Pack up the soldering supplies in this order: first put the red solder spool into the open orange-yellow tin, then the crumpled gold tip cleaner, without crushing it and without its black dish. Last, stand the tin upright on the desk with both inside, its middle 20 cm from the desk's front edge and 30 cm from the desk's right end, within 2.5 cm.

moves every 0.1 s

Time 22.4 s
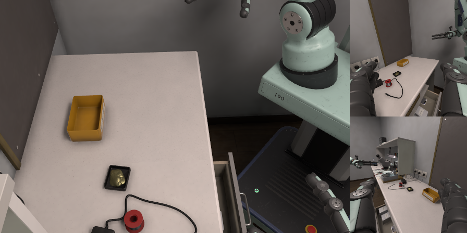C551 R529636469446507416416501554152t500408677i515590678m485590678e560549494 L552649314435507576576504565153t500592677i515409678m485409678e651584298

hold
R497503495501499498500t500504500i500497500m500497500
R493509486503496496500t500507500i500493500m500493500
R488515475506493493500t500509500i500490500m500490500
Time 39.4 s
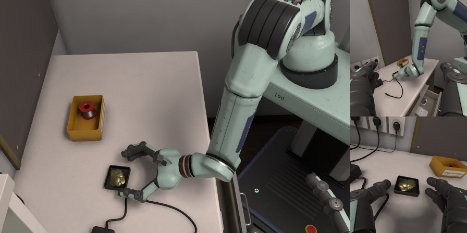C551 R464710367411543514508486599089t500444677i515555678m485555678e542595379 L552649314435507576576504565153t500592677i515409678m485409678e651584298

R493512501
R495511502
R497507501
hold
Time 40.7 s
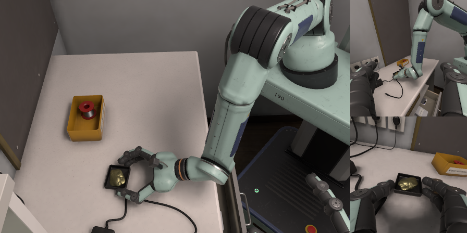C551 R462714368411544513508486599069t500454677i515543678m485547678e539599379 L552649314435507576576504565153t500592677i515409678m485409678e651584298

Rt500514497i500492498m500488498
Rt500515497i500490498m500483497
Rt500515497m500481497
Rt500514498
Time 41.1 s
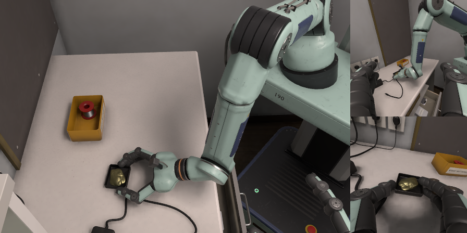C551 R462714368411544513508486599061t500457676i515533676m485548678e539599379 L552649314435507576576504565153t500592677i515409678m485409678e651584298

Ri500498500
hold
R500494501501498499500
R499485502502496496500
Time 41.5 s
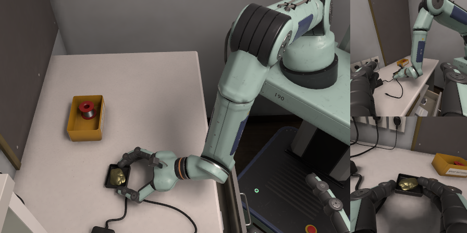C551 R462713368411544512506485599060t500457676i515531676m485548678e539598379 L552649314435507576576504565153t500592677i515409678m485409678e651584298

R497474505504492494500
R495467508506489492500
R493465511506487490500
R492466514506486489500
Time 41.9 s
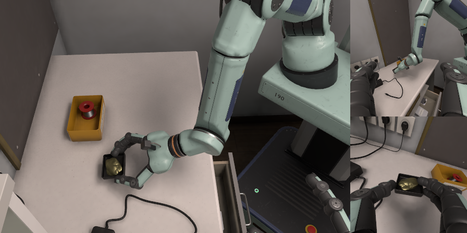C551 R460699371416555502488478597060t500457676i515531676m485548678e536581393 L552649314435507576576504565153t500592677i515409678m485409678e651584298

R490471517506486489500
R488476518506486489500
R486481520506486489500
R485485523506485490500
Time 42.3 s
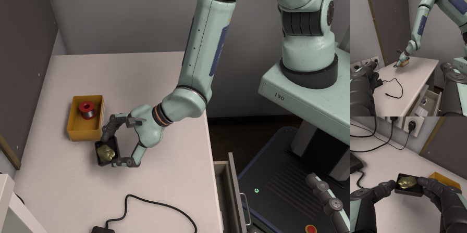C551 R455690379427567491464473589060t500457676i515531676m485548678e533566414 L552649314435507576576504565153t500592677i515409678m485409678e651584298

R485488524505485490500
R484490524505484490500
R484492524504484490500
R484494525504484490500
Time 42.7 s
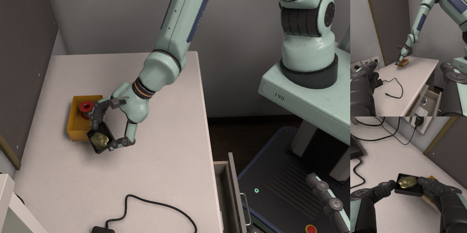C551 R449687389440578481441474577060t500457676i515531676m485548678e531560431 L552649314435507576576504565153t500592677i515409678m485409678e651584298

R484495525504484491500
R484495524503483491500
R484497524503483492500
R484498525503483492500
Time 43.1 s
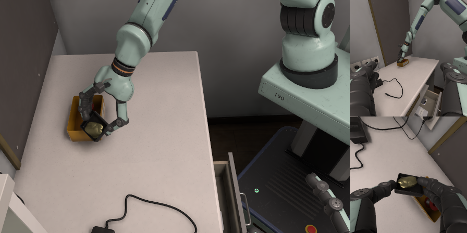C551 R442686399456585472422478558060t500457676i515531676m485548678e529560439 L552649314435507576576504565153t500592677i515409678m485409678e651584298

R484500524502483493500
R485500523502482493500e484513516
R485501523502482494500e483515513
R486501522502482495500e482516511
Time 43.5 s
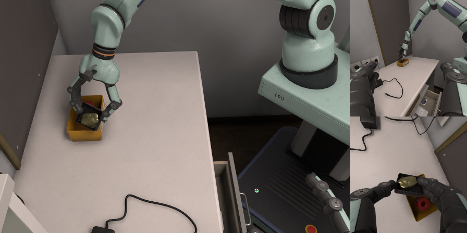C551 R436686409472590466408485535060t500457676i515531676m485548678e522565446 L552649314435507576576504565153t500592677i515409678m485409678e651584298

R486502521501482495500
R486502520501482496500
R487503519501482496500
R488502517501483497500t500512498
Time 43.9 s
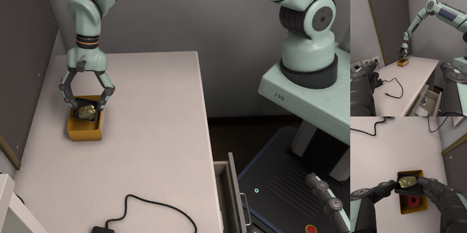C551 R431687417488592462401491509060t500457676i515531676m485548678e514573451 L552649314435507576576504565153t500592677i515409678m485409678e651584298

R490502515501485497500
R492502513501488498500
R494502510501491499500
R495501507500493499500
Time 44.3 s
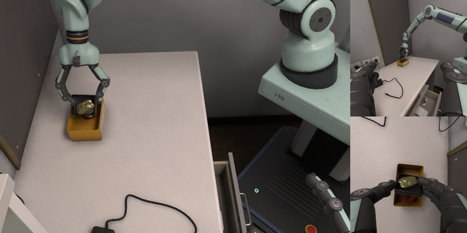C551 R428688422497593462401493492060t500457676i515531676m485548678e509580453 L552649314435507576576504565153t500592677i515409678m485409678e651584298

R497500504500495499500
R499500502500498500500
R500499500
R500499500
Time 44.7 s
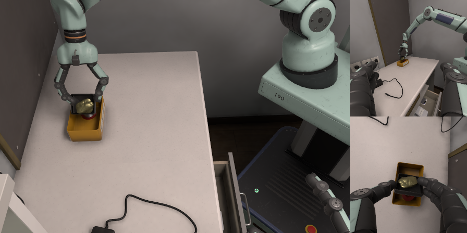C551 R427688423498593462401493489060t500457676i515531676m485548678e507582453 L552649314435507576576504565153t500592677i515409678m485409678e651584298

hold
hold
hold
R500500500501500500500
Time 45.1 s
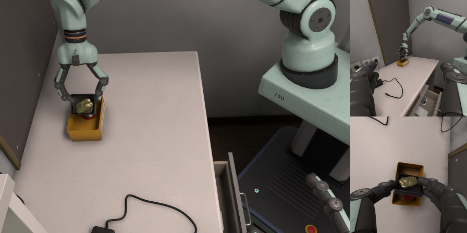C551 R427688423498593462401493489060t500457676i515531676m485548678e507582453 L552649314435507576576504565153t500592677i515409678m485409678e651584298

R500503498504500500500
R500506496507500500500
R500509494512500500500
R499512494515500500500
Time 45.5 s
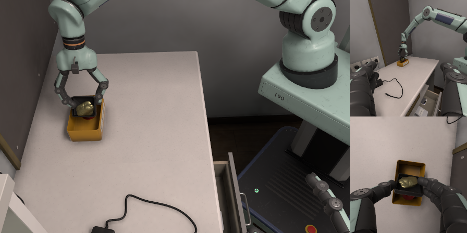C551 R427691421498597474401495489060t500457676i515531676m485548678e507583448 L552649314435507576576504565153t500592677i515409678m485409678e651584298

R499513493517500499500
R500513493518500499500
R500509492518500500500
R500506493518500500500
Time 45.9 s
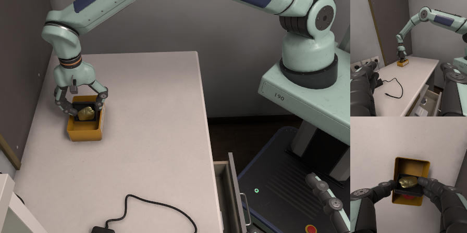C551 R427696419499600499401499488060t500457676i515531676m485548678e507588433 L552649314435507576576504565153t500592677i515409678m485409678e651584298

R500505493519500500500
R500505493518500500500
R500503492517499500500
R500502493515499500500
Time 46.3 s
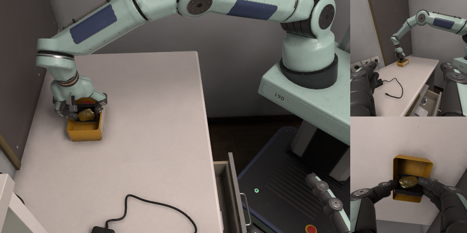C551 R427698417500597524401503488060t500457676i515531676m485548678e508596419 L552649314435507576576504565153t500592677i515409678m485409678e651584298

R500502494513500500500
R500502496511500500500
R500501497509500500500
R500501497506500500500
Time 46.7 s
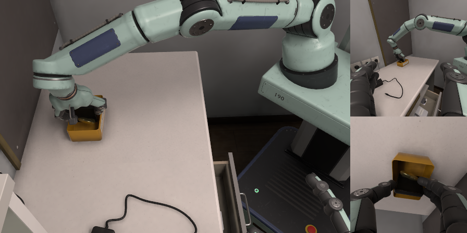C551 R427698416500593537401504488060t500457676i515531676m485548678e509604410 L552649314435507576576504565153t500592677i515409678m485409678e651584298

R500500498503500500500
hold
hold
hold
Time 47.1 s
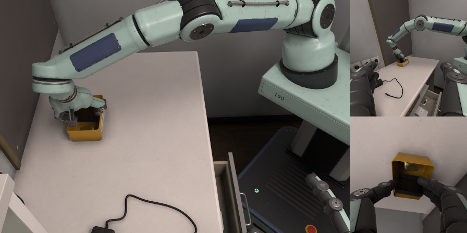C551 R427698415500592539401505488060t500457676i515531676m485548678e509605409 L552649314435507576576504565153t500592677i515409678m485409678e651584298

R500494502496500500500
R500488505491500500500
R501480509486500500500
R501477509483500500500
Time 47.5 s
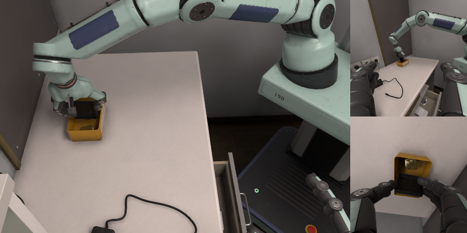C551 R427693417500597525401503488060t500457676i515531676m485548678e509597415 L552649314435507576576504565153t500592677i515409678m485409678e651584298

R501475509481501501500
R502477507481502501500
R504482504482505502500
R506489499483508504500
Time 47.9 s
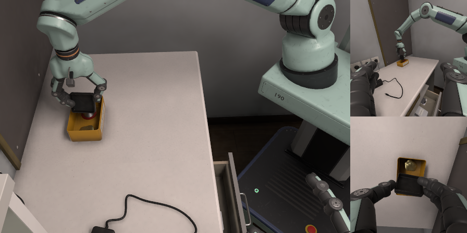C551 R428685419497600499400497493060t500457676i515531676m485548678e511583430 L552649314435507576576504565153t500592677i515409678m485409678e651584298

R508496494485511505500
R509499491486513505500
R510502490487514505500
R510502490487514505500
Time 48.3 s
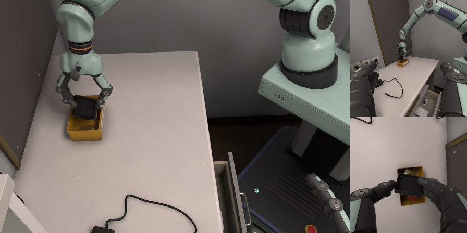C551 R432685414487597481401490513060t500457676i515531676m485548678e516573438 L552649314435507576576504565153t500592677i515409678m485409678e651584298

R511502488488514505500
R512501487489514506500
R513501485490515507500
R514501483491516507500
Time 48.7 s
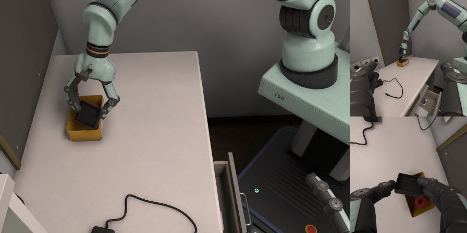C551 R436685408473592470408485536060t500457676i515531676m485548678e521566444 L552649314435507576576504565153t500592677i515409678m485409678e651584298

R515501481493516507500
R515501478494516507500
R516501477495517508500
R516500476497517508500
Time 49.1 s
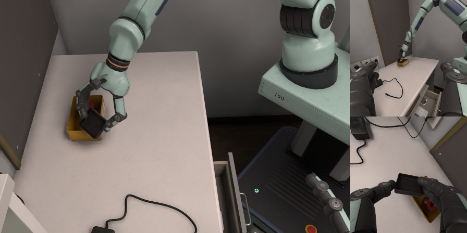C551 R442686399456585472422479558060t500457676i515531676m485548678e527561443 L552649314435507576576504565153t500592677i515409678m485409678e651584298

R517501475497517508500
R516503475497517508500
R516505476497517509500
R516505475496516509500
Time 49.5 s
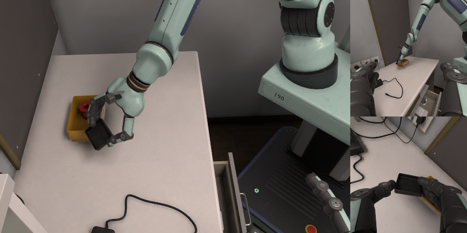C551 R449687389441578481441474577060t500457676i515531676m485548678e531559433 L552649314435507576576504565153t500592677i515409678m485409678e651584298

R517506475496516510500e501508475
R517507475496516511500e501511469
R516509475495515511500e503515461
R515511475495515511500
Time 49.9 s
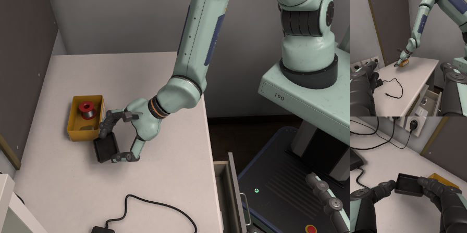C551 R455690379427567491464473590060t500457676i515531676m485548678e532564420 L552649314435507576576504565153t500592677i515409678m485409678e651584298

R514514477494515511500
R513517479494515511500
R511521482494514511500
R510525485494514511500
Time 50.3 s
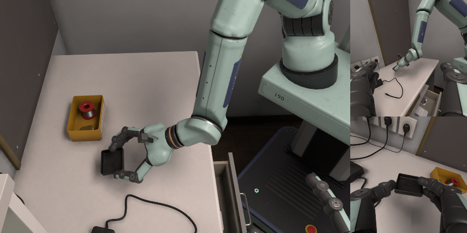C551 R460698371416555502488478597060t500457676i515531676m485548678e535575400 L552649314435507576576504565153t500592677i515409678m485409678e651584298

R507528490494512510500
R504527493495510508500
R502523495496508506500
R502518497497506505500
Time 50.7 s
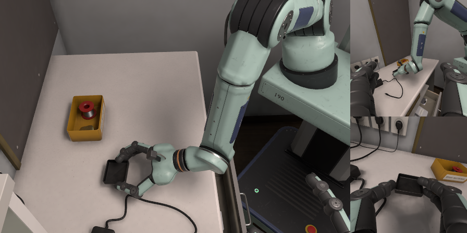C551 R462708368412546511504484599060t500457676i515531676m485548678e539590384 L552649314435507576576504565153t500592677i515409678m485409678e651584298

R502514498498504503500
R501512499499502502500
R500510499499501501500
R500508500t500509499m500485498
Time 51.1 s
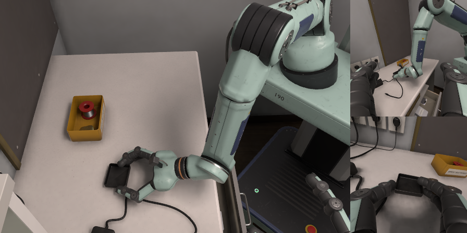C551 R462713368411544513508486599060t500457676i515531676m485548678e540597379 L552649314435507576576504565153t500592677i515409678m485409678e651584298

R500505500t500503500m500495500
Rt500499500m500501500
Ri500501500
Ri500502500m500501500
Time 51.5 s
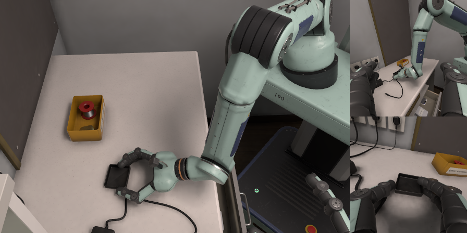C551 R462714368411544513508486599063t500455677i515531676m485550678e540598379 L552649314435507576576504565153t500592677i515409678m485409678e651584298

Rt500499500
Rt500497500i500504500m500503500
Rt500493500i500510501m500507500
Ri500515502
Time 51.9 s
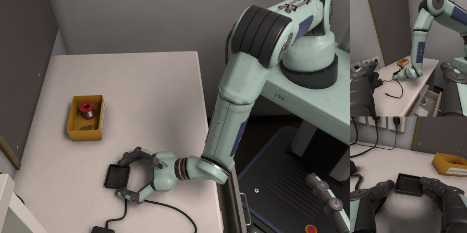C551 R462714368411544513508486599073t500450677i515538677m485554678e540598379 L552649314435507576576504565153t500592677i515409678m485409678e651584298

Ri500514502m500503500
Rm500499500
Ri500504500
Rm500497500
Rm500497500
Ri500501500m500497500
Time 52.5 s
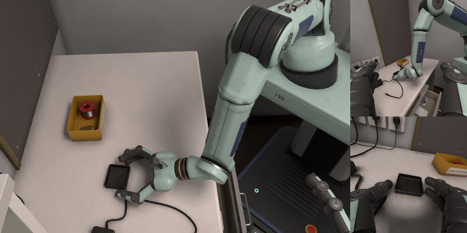C551 R462714368411544513508486599081t500448676i515550678m485553678e540598379 L552649314435507576576504565153t500592677i515409678m485409678e651584298

Rm500497500
hold
hold
R500495501502497498500
R500489502504494496500t500498500i500502500m500501500
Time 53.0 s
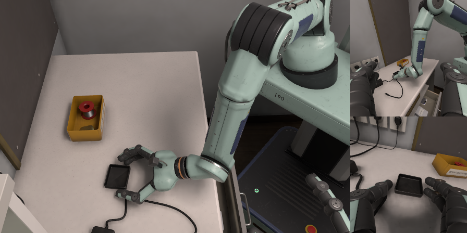C551 R462712368411545511505484599080t500448676i515550678m485551678e539597379 L552649314435507576576504565153t500592677i515409678m485409678e651584298

R499484503506490493500t500495500i500505500m500505500
R498481504507488492500t500491500i500509500m500508500e487468530
R497480505508486491500t500490500i500511500m500511500
R497480506508485491500t500489500i500511500m500511500
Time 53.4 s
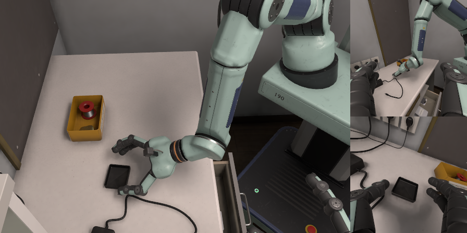C551 R461705369416554501485474595100t500438677i515561678m485560679e535585391 L552649314435507576576504565153t500592677i515409678m485409678e651584298

R496481507508485490500t500490500i500510500m500511500
R496482507508485490500
R495483509507485490500
R494484510507485490500
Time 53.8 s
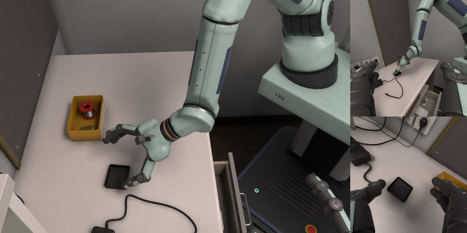C551 R460698372426566490460468586116t500430677i515568678m485569679e532572406 L552649314435507576576504565153t500592677i515409678m485409678e651584298

R492486511507485489500
R492488512506485489500
R491490515505485489500
R490492517505485489500
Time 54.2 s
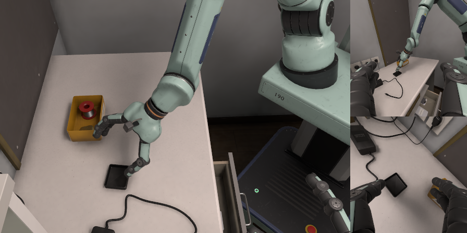C551 R457694378440578482438469572116t500430677i515568678m485569679e532564420 L552649314435507576576504565153t500592677i515409678m485409678e651584298

R487493519504485489500
R485494521503484489500
R483495527502484489500
R481496532501484489500
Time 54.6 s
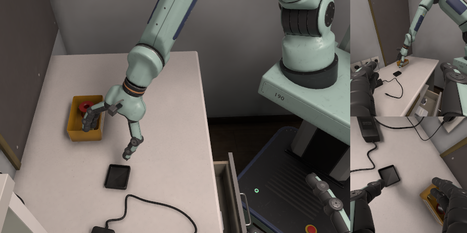C551 R450691387458587474419477554116t500430677i515568678m485569679e530562429 L552649314435507576576504565153t500592677i515409678m485409678e651584298

R479498537499484490500e481508529
R476499540497483491500e477513531
R476500540495484492500e476517530
R477500539494485493500e475520529
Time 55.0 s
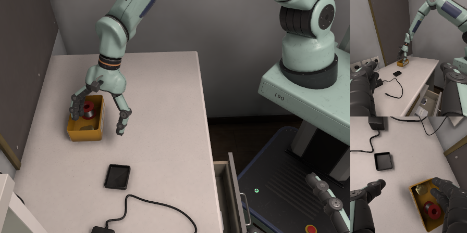C551 R441691404476589462406490534116t500430677i515568678m485569679e522566441 L552649314435507576576504565153t500592677i515409678m485409678e651584298

R478501538493485495500
R478502537492485496500
R479503536492486496500
R480503534491486497500
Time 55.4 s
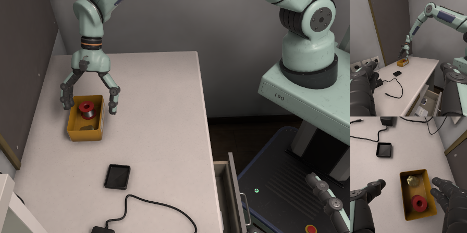C551 R432692419491586449401498514116t500430677i515568678m485569679e511577453 L552649314435507576576504565153t500592677i515409678m485409678e651584298

R482503530491487498500
R485503526492489499500
R488502520493491500500
R491501515495494500500
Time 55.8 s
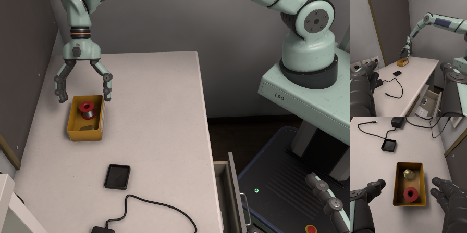C551 R427693429501580440400500498116t500430677i515568678m485569679e503591463 L552649314435507576576504565153t500592677i515409678m485409678e651584298

R495501510497496500500
R498501504
hold
hold
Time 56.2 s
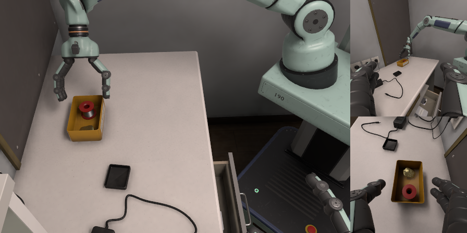C551 R426693431503579439400500496116t500430677i515568678m485569679e501595465 L552649314435507576576504565153t500592677i515409678m485409678e651584298

hold
R500508498
R499516496
R499523494
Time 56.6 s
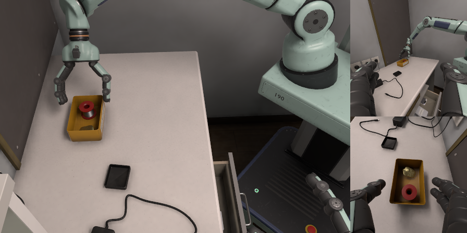C551 R425698430503579439400500496116t500430677i515568678m485569679e500597464 L552649314435507576576504565153t500592677i515409678m485409678e651584298

R499524493
R500523494
R500520495500500500500
R500516497
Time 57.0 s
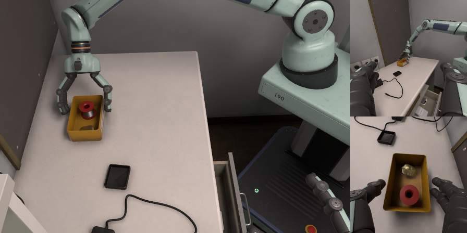C551 R425707427503579439400500495116t500430677i515568678m485569679e498603463 L552649314435507576576504565153t500592677i515409678m485409678e651584298

R500512498
R500506499
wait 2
Rt500504500i500499500
Rt500508500i500496500m500496500
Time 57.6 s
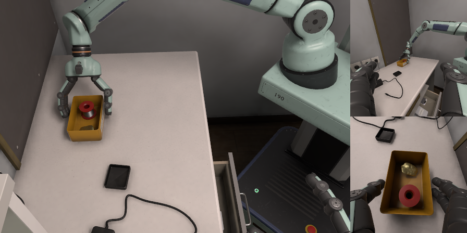C551 R425709427503579439400500496116t500431677i515568678m485569679e497605463 L552649314435507576576504565153t500592677i515409678m485409678e651584298

Rt500510500i500492500m500493500
Rt500509500i500490500m500490500
Rt500503500i500489499m500489499
Rt500494500i500501500m500501500
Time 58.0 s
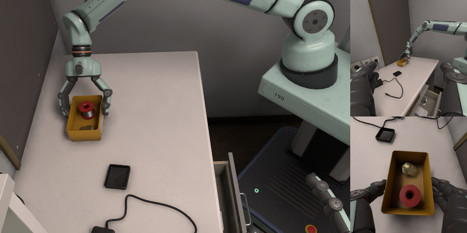C551 R425709427503579439400500496097t500440677i515559678m485560678e497605463 L552649314435507576576504565153t500592677i515409678m485409678e651584298

Rt500503500i500496500m500498500
Rt500515500i500489500m500490500
Rt500527498i500478499m500479499
hold
